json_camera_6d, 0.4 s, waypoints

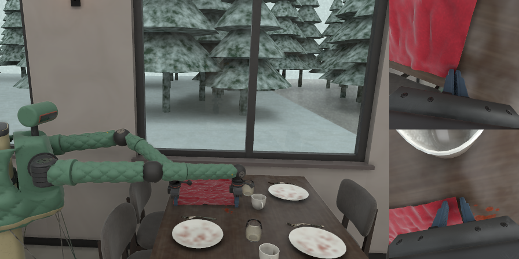R 248 442 1785, -1 96 29, -3 29 -96, 28. L -111 437 1785, 0 91 42, -2 42 -91, 4. Camera 843, 1 -97 -23
{"right": {"position": [0.248, 0.442, 1.785], "rotation": [0.999, 0.020, -0.026, -0.031, 0.287, -0.957], "gripper": 0.028}, "left": {"position": [-0.111, 0.437, 1.785], "rotation": [1.000, 0.012, -0.020, -0.023, 0.420, -0.907], "gripper": 0.004}}

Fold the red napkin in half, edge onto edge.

{"right": {"position": [0.248, 0.446, 1.785], "rotation": [0.999, 0.022, -0.026, -0.031, 0.288, -0.957], "gripper": 0.019}, "left": {"position": [-0.111, 0.440, 1.787], "rotation": [1.000, 0.011, -0.019, -0.022, 0.427, -0.904], "gripper": 0.006}}
